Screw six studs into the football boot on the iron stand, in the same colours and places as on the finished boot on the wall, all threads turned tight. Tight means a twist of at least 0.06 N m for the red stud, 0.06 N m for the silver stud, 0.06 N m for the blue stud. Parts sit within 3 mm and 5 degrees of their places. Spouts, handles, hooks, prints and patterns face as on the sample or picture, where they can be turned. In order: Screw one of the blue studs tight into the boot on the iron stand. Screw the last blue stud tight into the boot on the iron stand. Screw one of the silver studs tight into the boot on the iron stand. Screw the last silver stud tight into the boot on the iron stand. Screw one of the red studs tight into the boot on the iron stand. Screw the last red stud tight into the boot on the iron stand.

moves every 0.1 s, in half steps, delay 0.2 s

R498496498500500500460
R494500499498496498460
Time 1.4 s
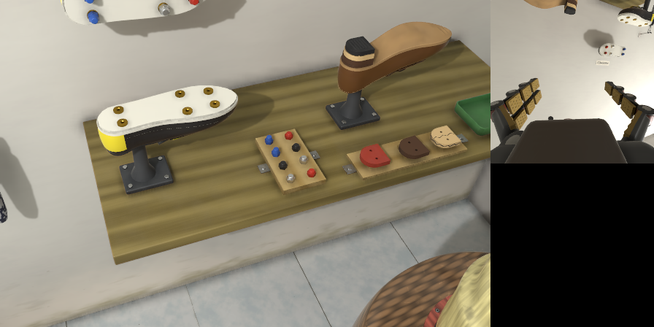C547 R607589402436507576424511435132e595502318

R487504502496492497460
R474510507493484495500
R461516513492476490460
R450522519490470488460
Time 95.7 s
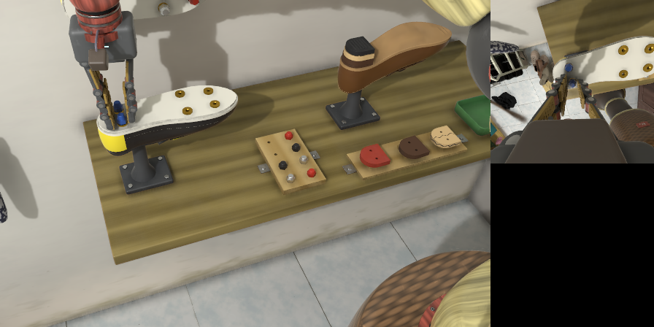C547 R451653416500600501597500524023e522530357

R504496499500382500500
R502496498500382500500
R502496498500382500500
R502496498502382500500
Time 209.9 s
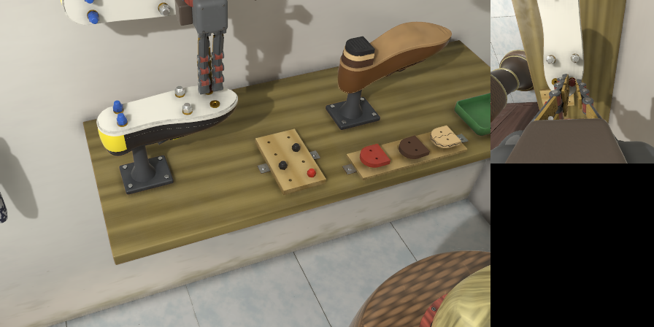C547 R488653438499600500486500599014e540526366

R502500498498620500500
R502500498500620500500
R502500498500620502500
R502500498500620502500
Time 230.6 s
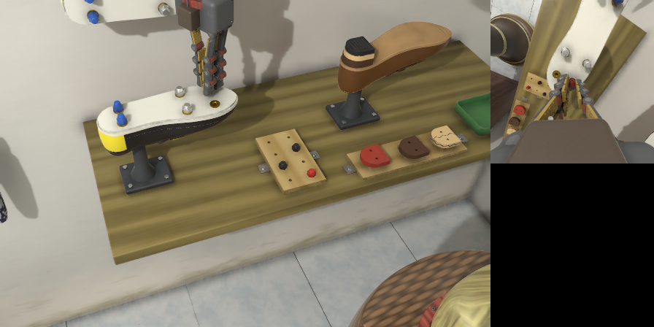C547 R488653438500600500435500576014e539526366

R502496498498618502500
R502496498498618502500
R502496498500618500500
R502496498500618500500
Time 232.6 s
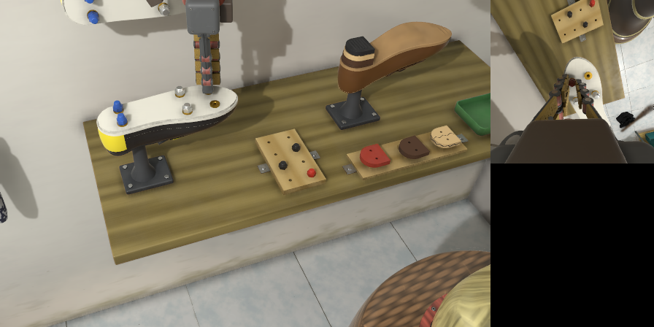C547 R488653438501600500494500400014e539526367

R502496500502498500510
R502496500502498500508
hold
hold
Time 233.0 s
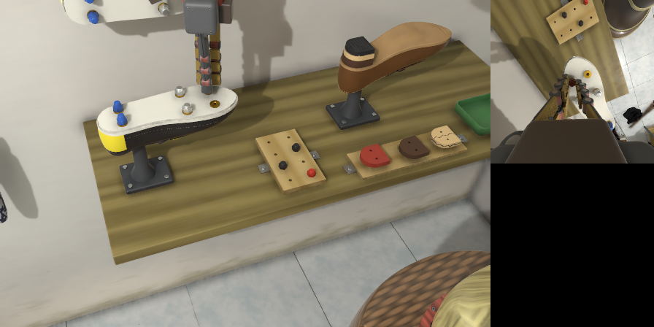C547 R488653438501600500492500400014e539526366

hold
hold
R505498497500498500500
R505498497500478500500
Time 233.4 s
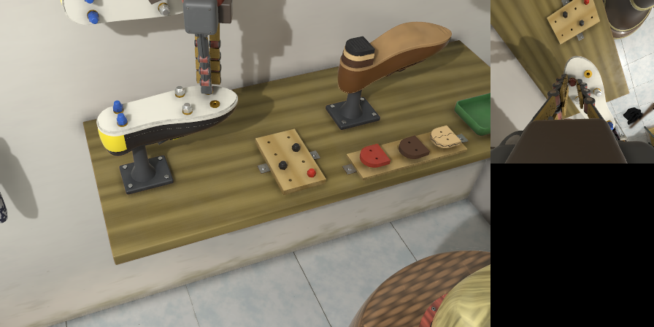C547 R488653439501600500492501400022e539526366

R502496498500450500500
R502496498500420500500
R502496498500398500500
R504498499500386500500
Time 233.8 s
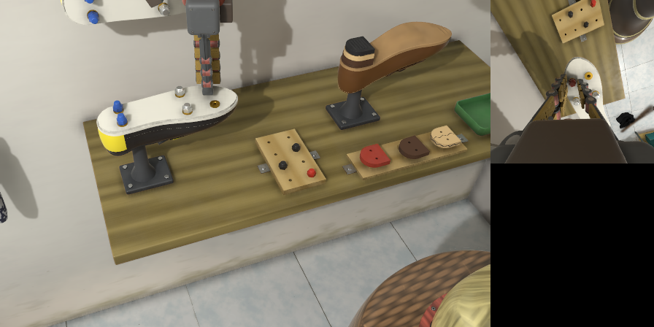C547 R488653438501600500508500400023e539526366

R504496499500382500500
R502496498500382500500
R502496498500382500500
R502498498500382500500
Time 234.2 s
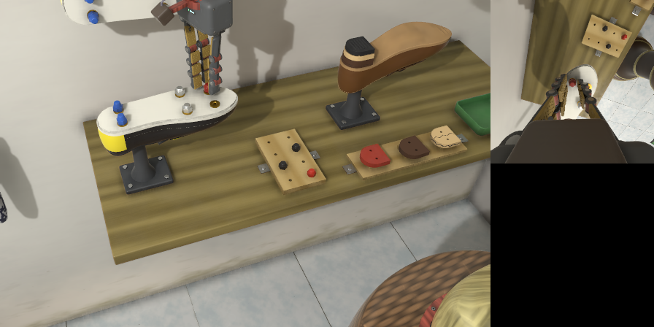C547 R488653438500600500575500434023e539526366

R504498499500382500500
R504496501500382500500
R502496500502382500500
R502496498502382500500
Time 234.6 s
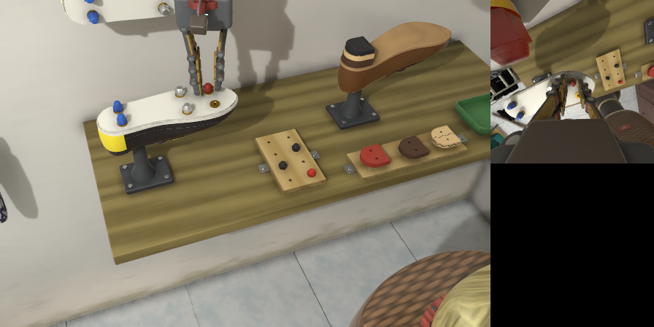C547 R488653438500600500599500511023e539526366

R503496496500382500500
R504496499500382500500
R504498501500382500500
R502498500502380500500
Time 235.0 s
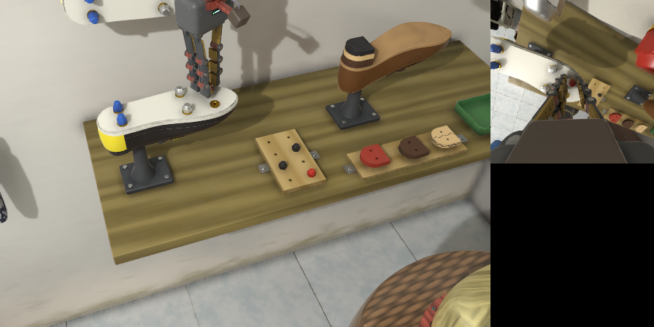C547 R488653438500600500559500581023e540526366

R502496498502380500500
R502494498502382500500
R502496498500384500500
R502496498500398500500
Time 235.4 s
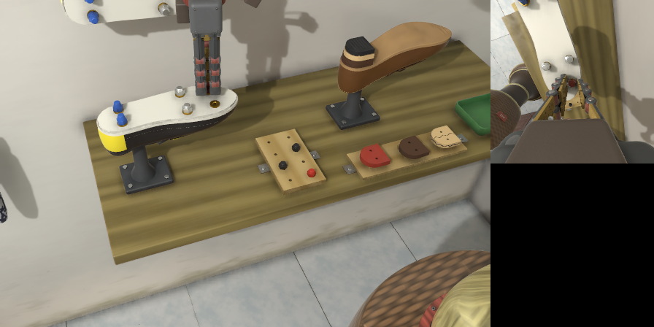C547 R488653438500600500469500595023e540526366

R504498499500418500500
R504496499502450500500
R504496499502478500500
hold
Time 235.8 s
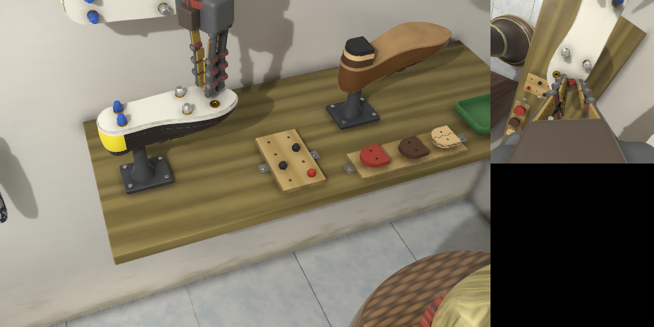C547 R488653438500600499420501560023e539526367

hold
R502498500500502500489
hold
R502496498500500500500
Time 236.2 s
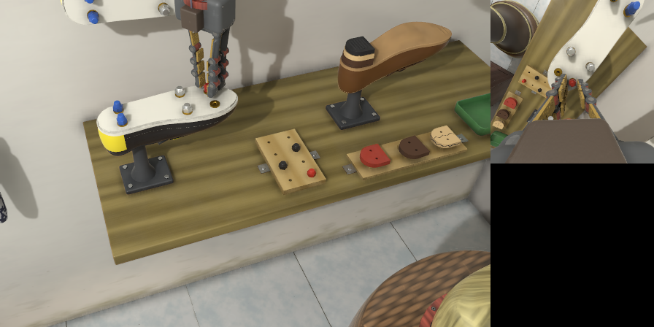C547 R488653438500600500414500552023e540526366

hold
hold
hold
hold
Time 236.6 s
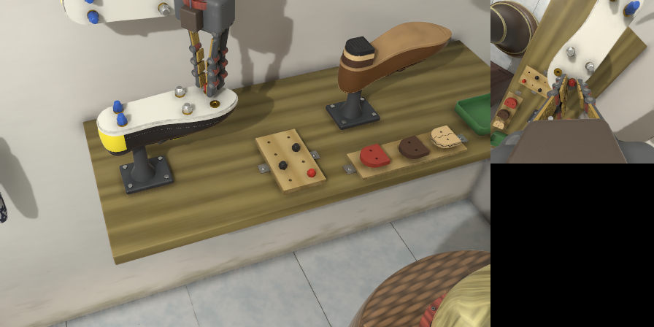C547 R488653438500600500414500552017e539526366

hold
R502496498500502500496
R502496498500522500500
R502496498500550500500
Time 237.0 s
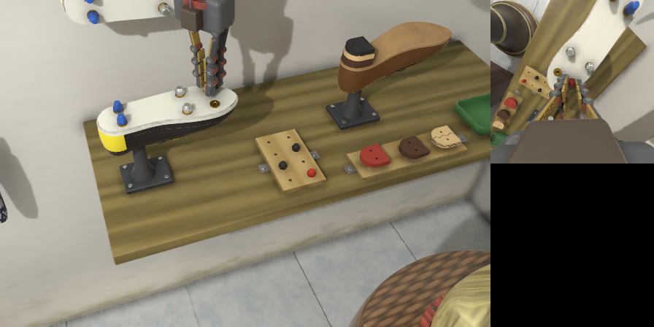C547 R488653438500600500414500552015e539526366

R504496499500580502500
R504496499498602502500
R502496498498614502500
R502498498498618500500
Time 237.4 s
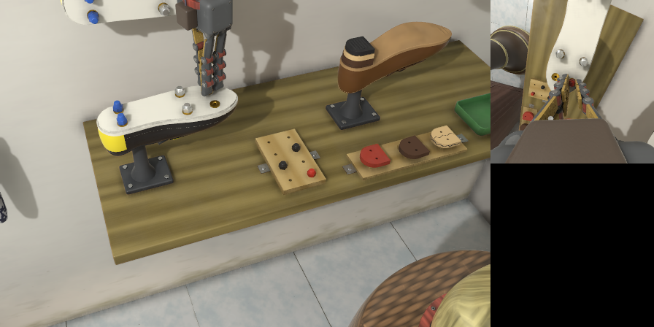C547 R488653438500600500442500582014e539526366

R502496498500618500500
R502496498498618500500
R502496498498618502500
R502496498500618502500
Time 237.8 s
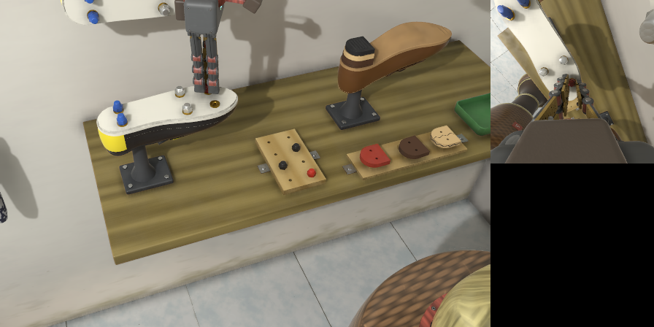C547 R488653439500600500531500595014e539526366

R502498498500618502500
R502498498500618502500
R500498498498618502500
R500496498498618502500
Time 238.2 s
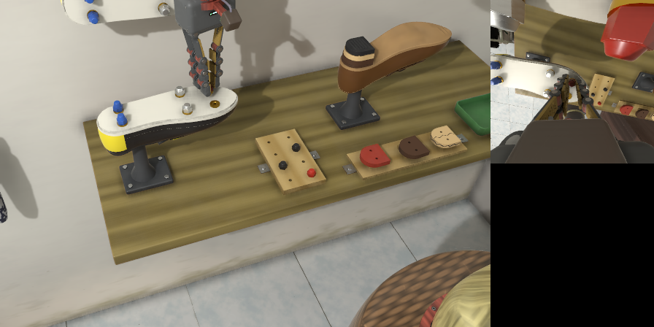C547 R488653438500600501591500541014e540526366

R500496498500618502500
R500498498500618502500
R502496498500620502500
R502496500500620502500
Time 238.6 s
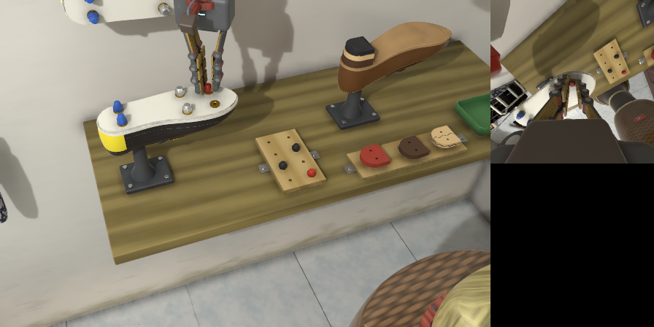C547 R488653438500600501595500470014e539526366

R502496500500618502500
R502496500500616502500
R502498500500602500500
R502498500500582500500
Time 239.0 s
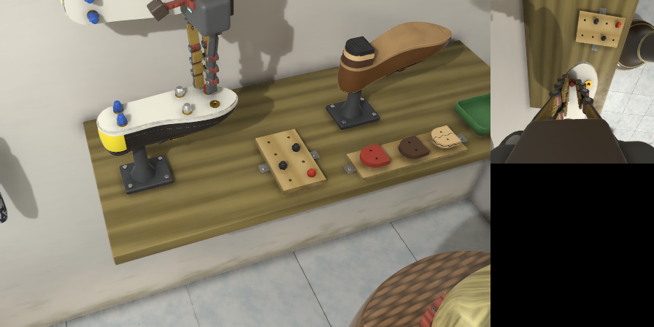C547 R488653438500600500542500409014e539526366

R502498500500552500500
hold
hold
hold
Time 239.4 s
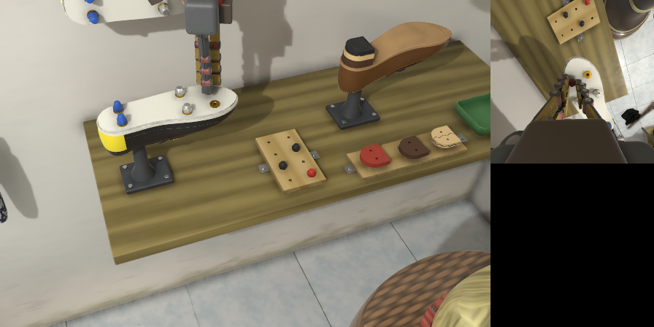C547 R488653438501600500492500400014e539526367

R502496500502500500510
R502496500502500500508
hold
hold
hold
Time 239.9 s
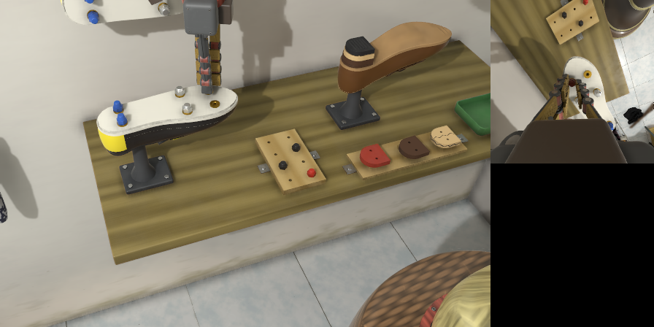C547 R488653438501600500492500400016e539526366

hold
R505496497500486502500
R505498497500458500500
R504498499500428500500
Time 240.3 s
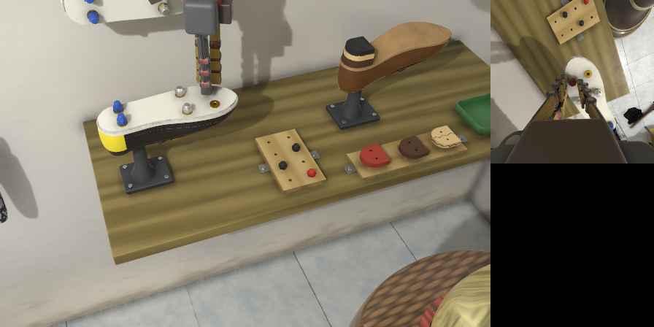C547 R488653438500600500495500400023e539526366

R502498498500404500500
R502496500500390500500
R502496498500384500500
R502496498500382500500
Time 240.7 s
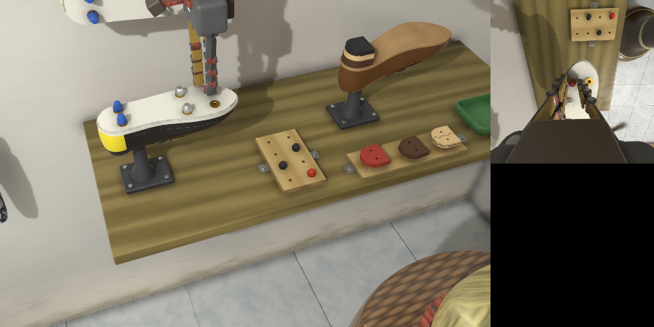C547 R488653438500600500554500416023e539526366

R502496498502382500500
R502496498502382500500
R504496499500382500500
R504498499500382500500
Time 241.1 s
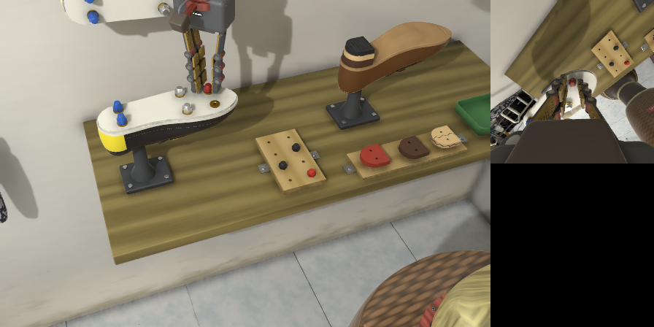C547 R488653438500600501596500473023e539526366

R504498501500380500500
R502496500502380500500
R502496498502382500500
R502496498502382500500
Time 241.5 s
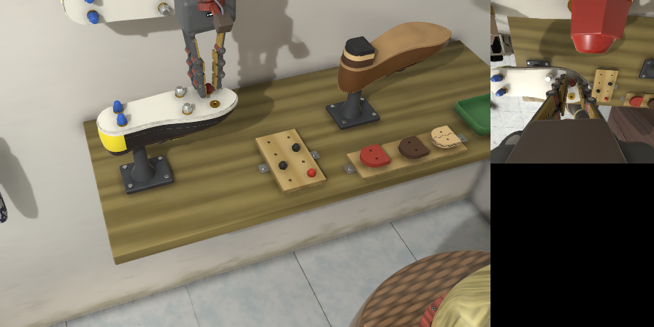C547 R488653438500600500584501554023e540526366

R504496499500382498500
R504496501500382498500
R502498498500382500500
R502496498502388500500
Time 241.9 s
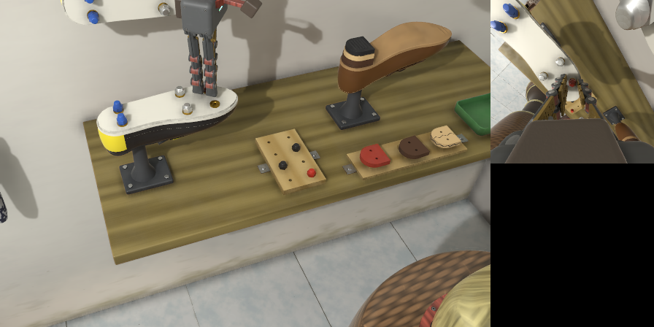C547 R488653438500600500517500599023e540526366

R502496498502402500500
R502496498500426500500
R502498498500460500500
hold
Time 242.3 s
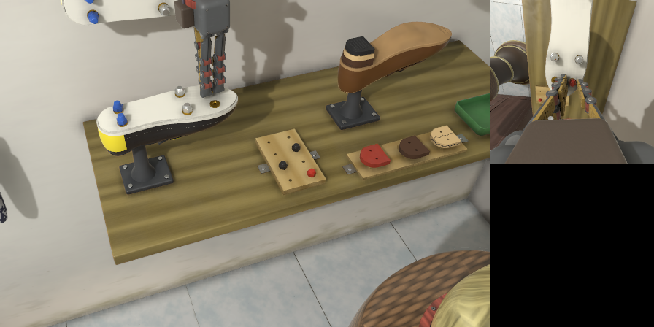C547 R488653438500600500446500584023e539526366

hold
hold
R502496498500500500487
hold
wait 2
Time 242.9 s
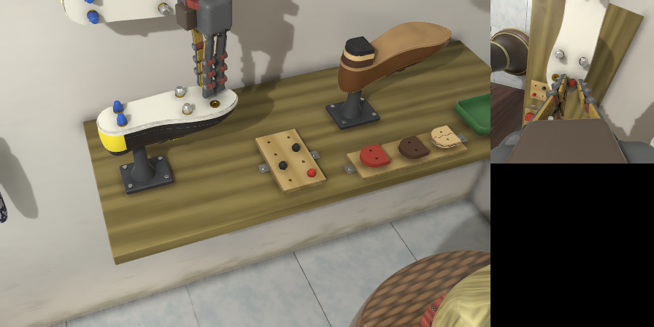C547 R488653438500600500437501578023e539526367

hold
hold
hold
R504496499500500502494
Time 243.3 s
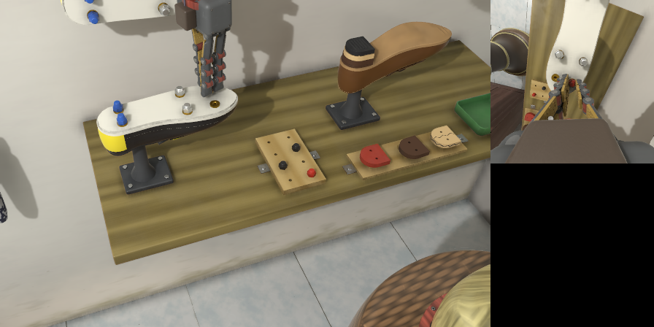C547 R488653438500600500437501578015e539526367

R504496499500500502504
hold
R504496499500512500500
R504496499500542500500
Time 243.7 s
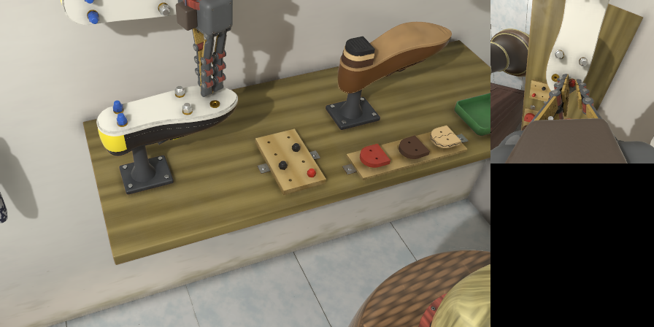C547 R488653438500600499437500578014e539526367

R504496499500572500500
R504496499500598500500
R504496499498612500500
R504496499498618500500
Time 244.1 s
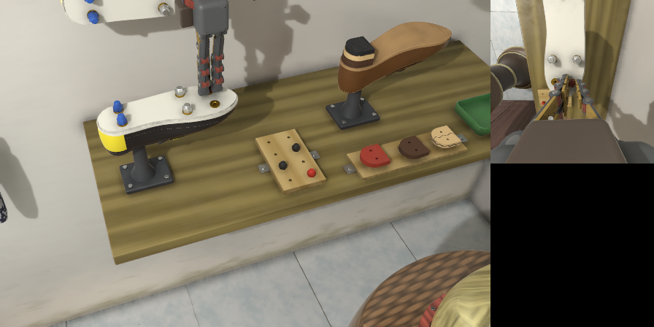C547 R488653438499600500477500597014e540526366

R504496499498618500500
R502496498500618500500
R502496498500618500500
R502496498500618502500
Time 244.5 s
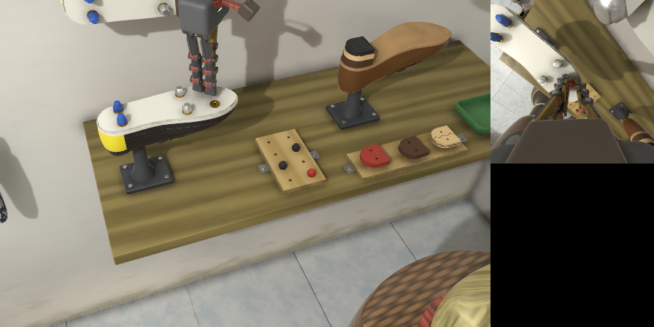C547 R488653439500600500548500588014e540526366

R502496498498618502500
R502496498498618502500
R502496498500618502500
R502496498500618502500
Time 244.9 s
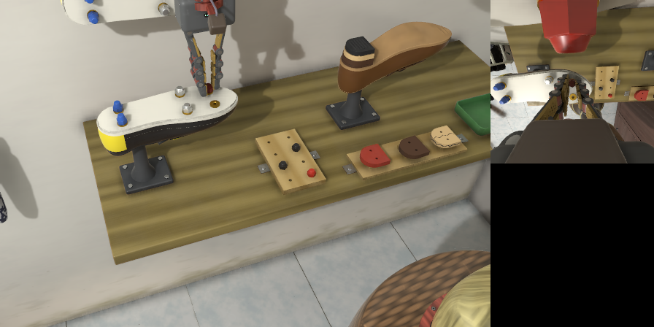C547 R488653439500600500597500524014e539526366

R502496498500618502500
R502496498500618502500
R502496498500614500500
R502496498500600500500
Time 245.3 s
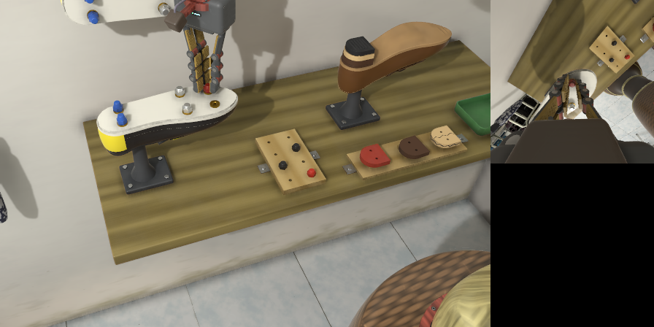C547 R488653438500600501583500444014e539526366

R500496498500586502500
R502496498500578502500
R502496498500570502500
R502496498500560500500
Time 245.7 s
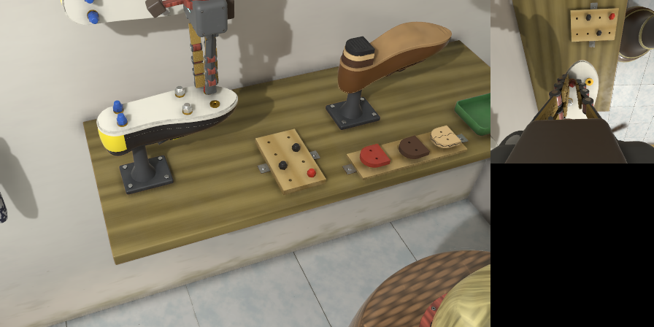C547 R488653438501600500529500404014e539526366

R502496500500544500500
R502496500500524500500
hold
hold
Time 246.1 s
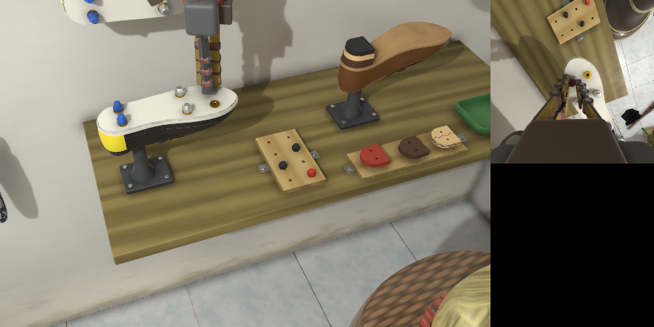C547 R488653438501600500492500400014e539526367

R502496500502500500510
R502496500502500500509
hold
hold
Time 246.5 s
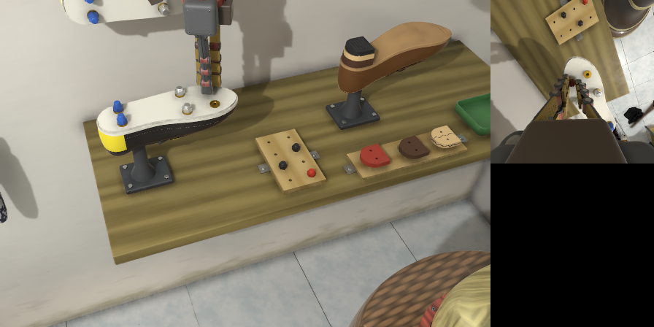C547 R488653438501600500491500400014e539526367

hold
hold
hold
hold
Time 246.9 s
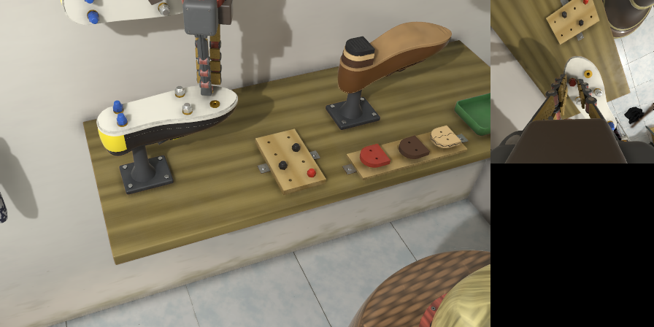C547 R488653439501600500491501400023e539526366

R504482499500486502500
R507464495500468500500
R522448478500448500503
R543446453500432500503
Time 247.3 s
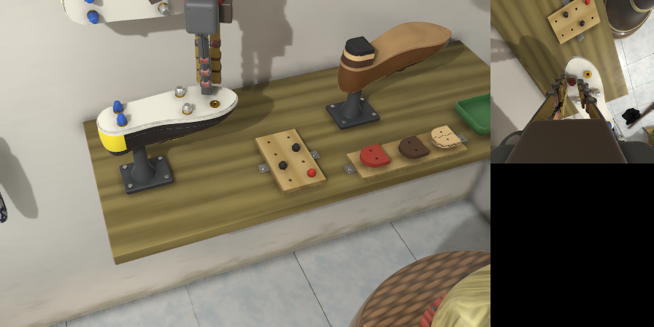C547 R488650438500600501501501400023e540525365

R571452444500418500503
R595466446500412500500
R612490458498410498500
R614510468498410498500
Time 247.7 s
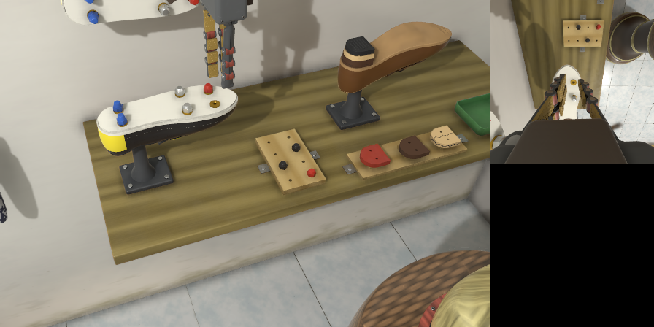C547 R498642430500600501546501411026e547517357

R610536476498408498500
R603552481500408498500
R593572483500408498500
R579584488500410498500
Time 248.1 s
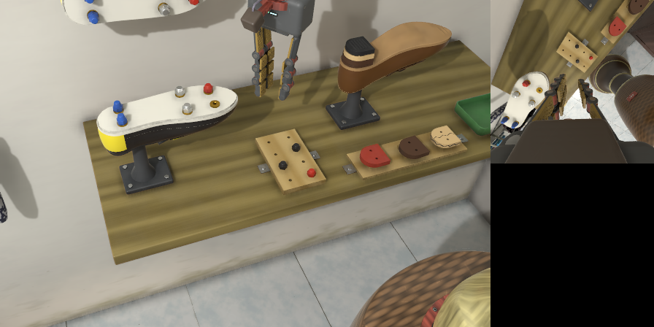C547 R522648423499600500593501464026e560512350

R563600491500420498500
R548604495500432498500
R534600494500450498500
R521586498502466498500
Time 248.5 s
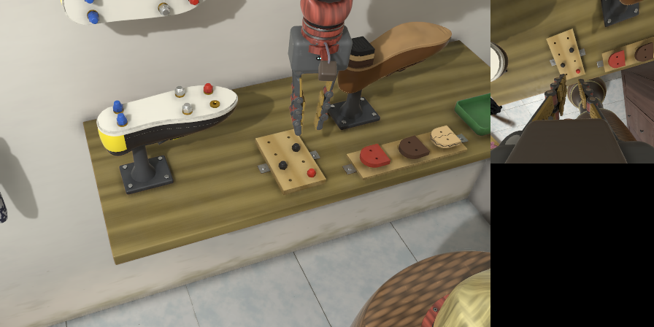C547 R536667421499600499598501519026e561518358

R511566498502482500500
R505546497
R502526498
R500514498
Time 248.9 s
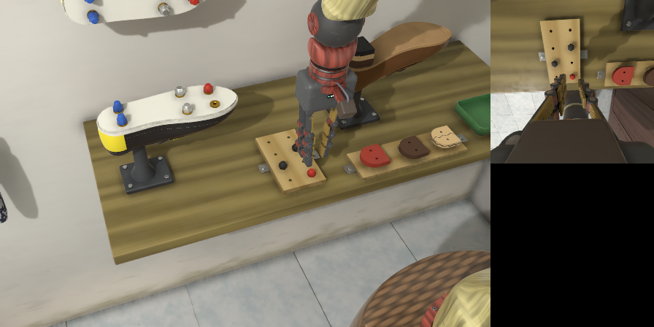C547 R538681421499600499594501535026e559525365

hold
hold
hold
R502512498
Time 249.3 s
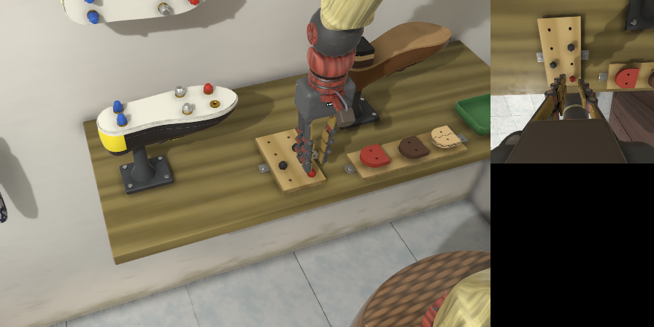C547 R538685421499600500594501535026e559527368

R502526498
R503532496
R500526500
R500518498
R502512498
